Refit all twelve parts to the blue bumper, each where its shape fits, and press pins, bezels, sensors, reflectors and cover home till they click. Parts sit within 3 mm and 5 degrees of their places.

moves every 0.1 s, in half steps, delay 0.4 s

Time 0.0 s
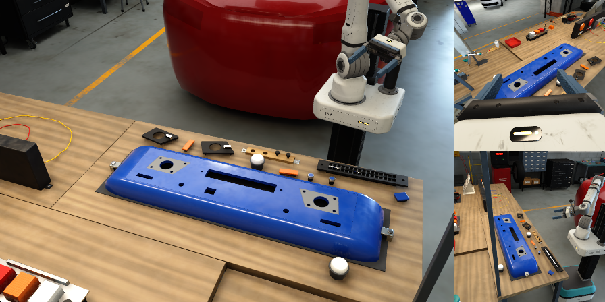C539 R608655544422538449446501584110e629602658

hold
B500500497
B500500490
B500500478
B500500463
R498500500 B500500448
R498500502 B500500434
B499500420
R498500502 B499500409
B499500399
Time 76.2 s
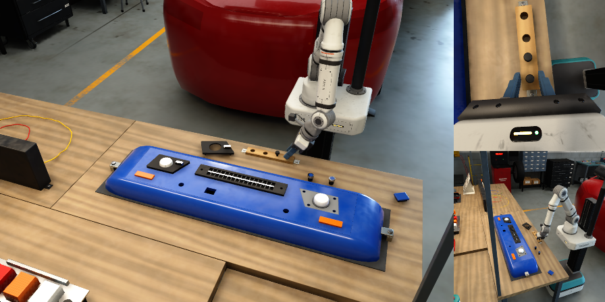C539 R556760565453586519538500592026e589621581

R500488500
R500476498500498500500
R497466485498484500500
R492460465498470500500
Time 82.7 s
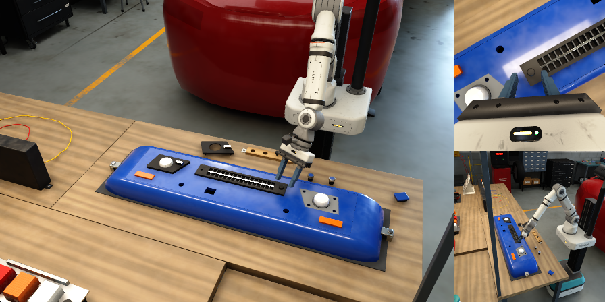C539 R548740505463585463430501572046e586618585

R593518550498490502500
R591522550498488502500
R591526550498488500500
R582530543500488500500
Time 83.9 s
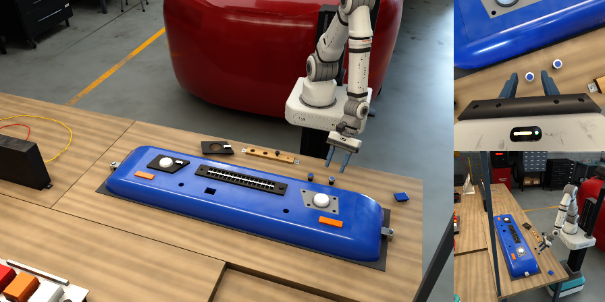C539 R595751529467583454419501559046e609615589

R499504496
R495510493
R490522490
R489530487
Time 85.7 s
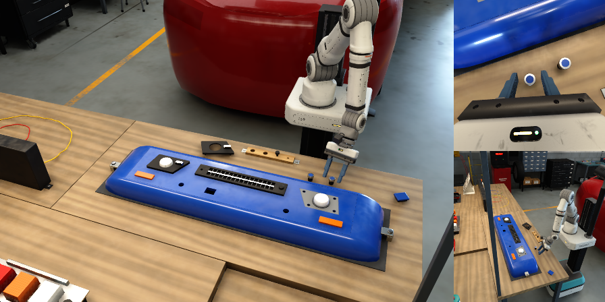C539 R593761527468583454419501559045e609623579

hold
R500492500
R500482500
R498464500
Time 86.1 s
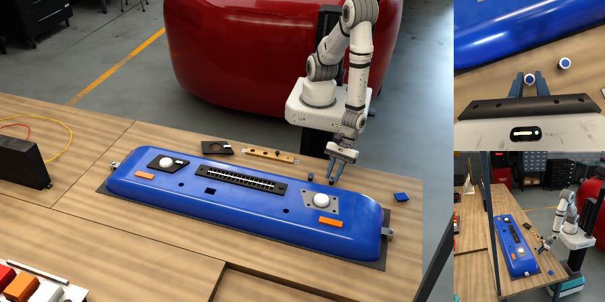C539 R593761527468583454419501559022e609623579

R495446497
R483432484500502500500
R468424468500504500500
R450428450500506500500
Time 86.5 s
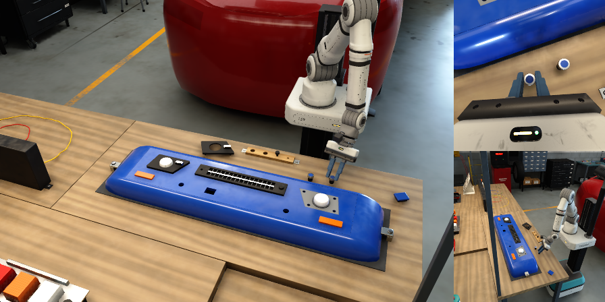C539 R593757527468583454419501559022e608620582

R437442436500506500500
R428458428500506500500
R425472425500508502500
R423482425500508502500
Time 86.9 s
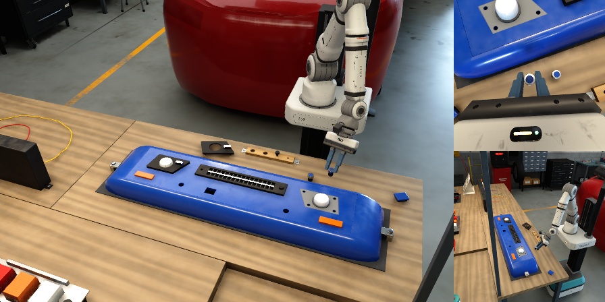C539 R587743521467583455420501560022e603613593

R423488423500506502500
R424494421500504500500
R424498421500504500500
R427502426
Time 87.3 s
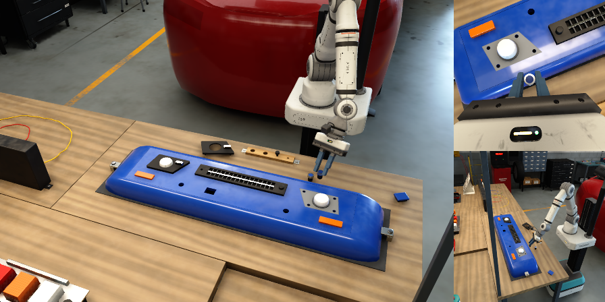C539 R572736507464583457424501565022e597615589

R431506433498502502500
R445506446498502502500
R463504465
R482502479
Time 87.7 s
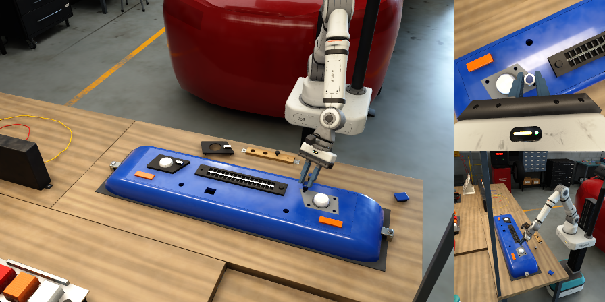C539 R555736490463583458426501567022e590621580

R494500492
hold
hold
hold
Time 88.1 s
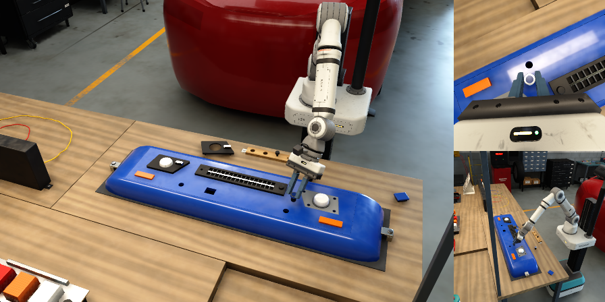C539 R549737483462582458426501567022e586626575

R490502490
R478504479
R472508471
R474512471
R482510479
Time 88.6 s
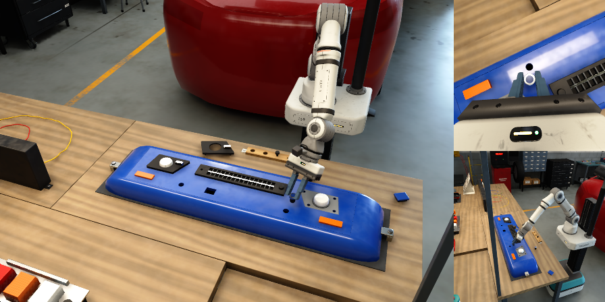C539 R548737482462582458426501567022e585627575

R490512490
R497512495
R500518498
R500520500
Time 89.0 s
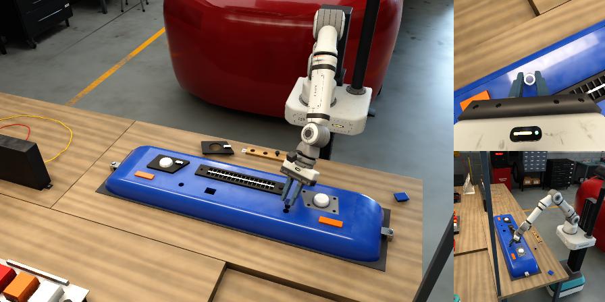C539 R543739477462582458426501567022e582631571

R500520502
R500518502
R500518500
R500512500
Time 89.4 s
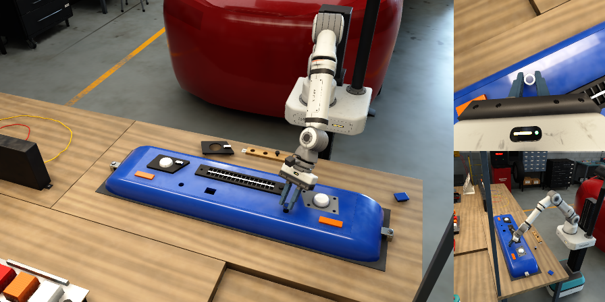C539 R542743476462582458426501567022e582633569

hold
R500502500
hold
hold
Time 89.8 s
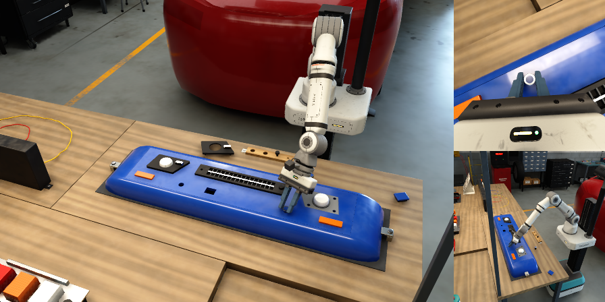C539 R542746476462582458426501567022e582634567

R500514500
R500526500
R500536500
R500544500
R500544500
R500542500
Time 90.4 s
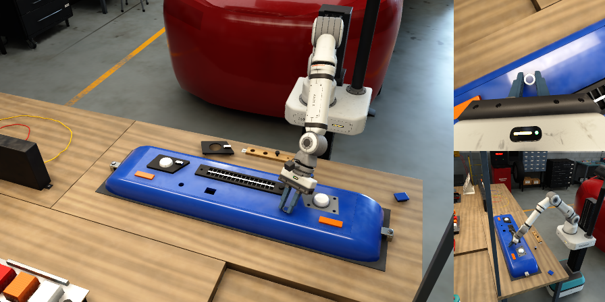C539 R542746476462582457426501567022e581635567

R500524500
R500506500
R500496500
R500492500
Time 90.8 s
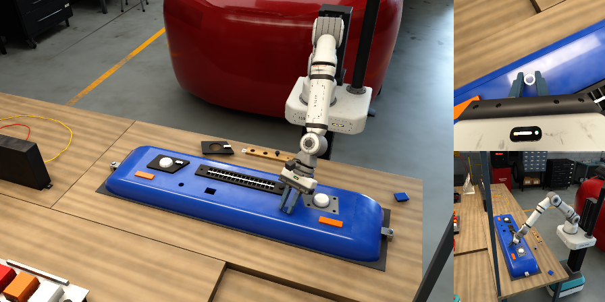C539 R542746476461581456426501567022e582635567

R500490500
hold
hold
R500494500500500500524
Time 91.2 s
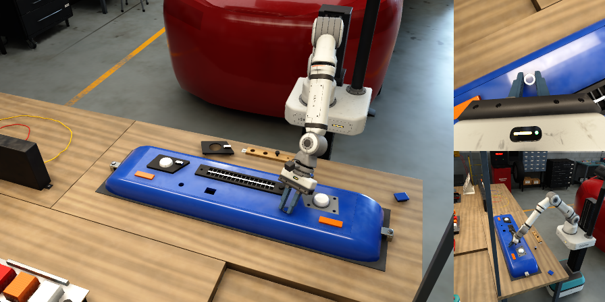C539 R542746476462582458426501567022e582635567

R500496500
R500498502
R502500502
R502492502
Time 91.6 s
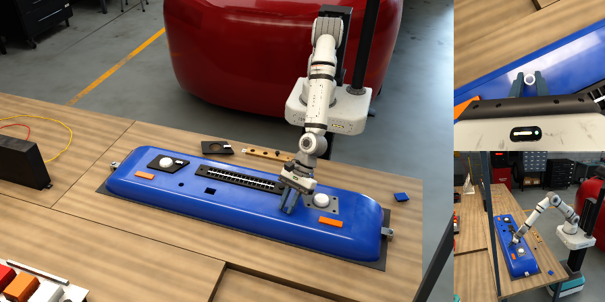C539 R542746476462583458426501567022e581635567

R503478505
R511464523500502500500
R525458545500506500500
R538462568502506498500
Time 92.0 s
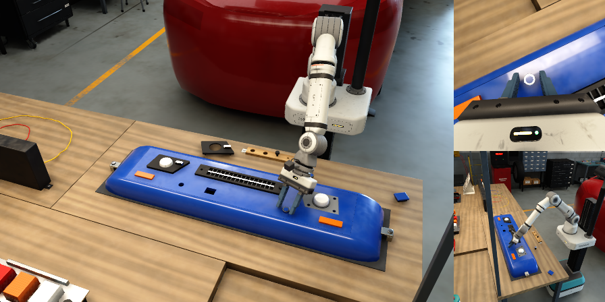C539 R542746476462583458426501567046e582634568

R548472585502506498500
R553486592502504498500
R554494595502504498500
R554502595
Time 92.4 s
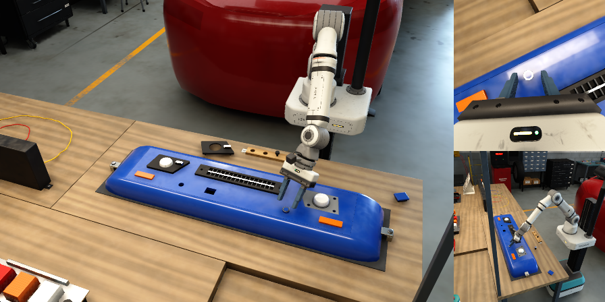C539 R547738484462583459428501569046e585627575

R554508596503504497500
R554514595
R553522592
R551532590502500498500
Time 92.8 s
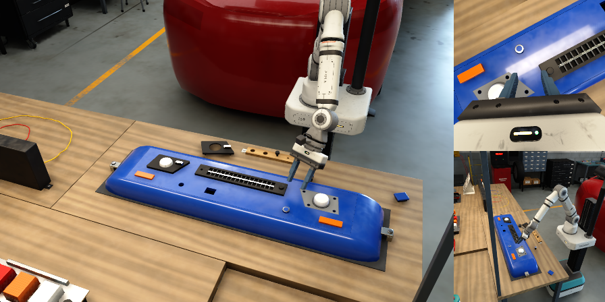C539 R557736502461584461430501571046e590617586

R550540587
R542546575
R535548561502500498500
R524540540
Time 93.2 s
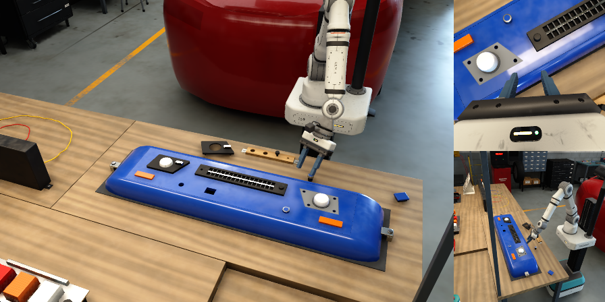C539 R567739519462584462431501572046e595613593

R515530524
R506514510
hold
hold
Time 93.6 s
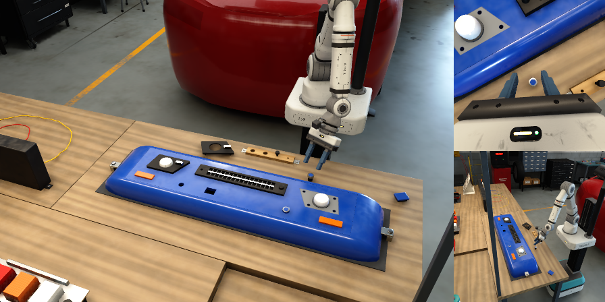C539 R575748533463585463430501572046e598614592

R497504497
R493512494
R490524491
R488530491
